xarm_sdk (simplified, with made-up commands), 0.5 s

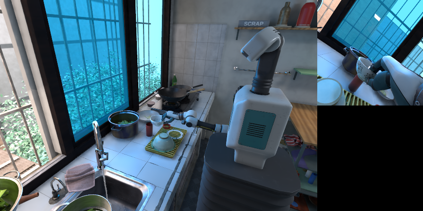R 517 -343 169, 62 4 -78, 78 1 62, 0, tips 15 40 124, 24 53 126, 6 54 125, -10 42 56, -22 42 51. Base. Camera 101 725 819, 36 -84 -41, -91 -40 2
arm.set_servo_cartesian([516.6, -342.6, 168.7, 141.5, -1.2, 92.0])
arm.set_gripper_position(0)
arm.move_thumb(14.9, 40.0, 124.0)
arm.move_index(23.8, 53.3, 125.6)
arm.move_middle(6.2, 53.8, 125.2)
arm.move_ring(-10.4, 42.2, 55.8)
arm.move_little(-21.9, 41.8, 51.0)
base.move(0.0, 0.0, 0.0)

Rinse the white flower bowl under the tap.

arm.set_servo_cartesian([522.8, -241.0, 161.8, 138.1, 0.3, 117.6])
arm.move_thumb(17.3, 56.7, 117.4)
arm.move_index(22.2, 45.8, 122.3)
arm.move_middle(5.5, 45.9, 121.2)
arm.move_ring(-10.1, 42.1, 55.8)
arm.move_little(-21.3, 41.3, 51.8)
base.move(0.1, -0.1, 0.0)
